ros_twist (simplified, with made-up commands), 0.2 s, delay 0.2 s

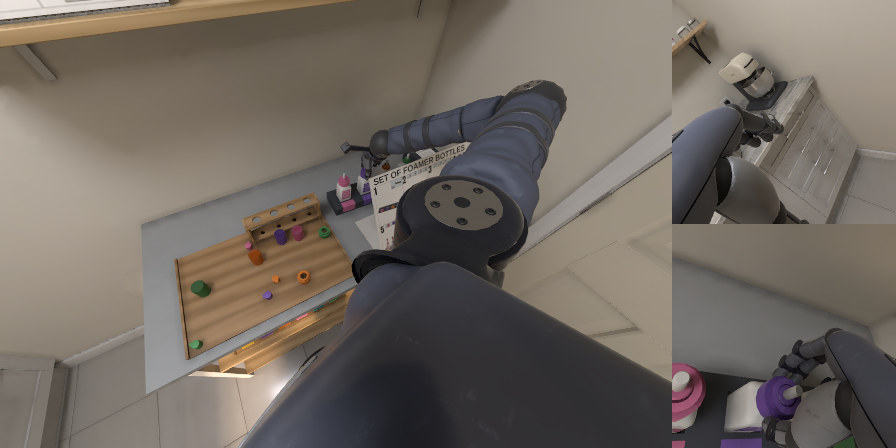R 376 -641 128, 0 1 -100, 59 -81 -1, 33, tips 14 23 124, 24 72 125, 6 71 124, -10 40 60, -21 40 55. L 429 420 386, 32 11 -94, -88 -32 -34, 96, tips 15 12 123, 21 -106 124, 4 -106 125, -13 -107 122, -28 -104 102. Base. Head -54 55. Camera 92 -58 706, 34 -46 -82, -81 -59 0

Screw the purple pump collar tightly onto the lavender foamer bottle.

right_twist: {linear: {x: -0.001, y: 0.001, z: 0.000}, angular: {x: -0.03, y: 0.00, z: -2.00}}
right_gripper: {position: 0.019}
right_thumb: {thumb_x: -0.005, thumb_y: -0.015, thumb_z: 0.010}
right_index: {index_x: 0.004, index_y: 0.011, index_z: 0.005}
right_middle: {middle_x: 0.001, middle_y: 0.011, middle_z: 0.006}
right_ring: {ring_x: 0.000, ring_y: 0.001, ring_z: -0.008}
right_little: {little_x: -0.002, little_y: 0.004, little_z: -0.006}
left_twist: {linear: {x: 0.000, y: 0.000, z: 0.000}, angular: {x: 0.00, y: 0.00, z: 0.00}}
left_gripper: {position: 0.096}
left_thumb: {thumb_x: 0.000, thumb_y: 0.000, thumb_z: 0.000}
left_index: {index_x: 0.000, index_y: 0.000, index_z: 0.000}
left_middle: {middle_x: 0.000, middle_y: 0.000, middle_z: 0.000}
left_ring: {ring_x: 0.000, ring_y: 0.000, ring_z: 0.000}
left_little: {little_x: 0.000, little_y: 0.000, little_z: 0.000}
cmd_vel: {linear: {x: 0.000, y: 0.000}, angular: {z: 0.00}}
head: {pan: 0.00, tilt: 0.00}
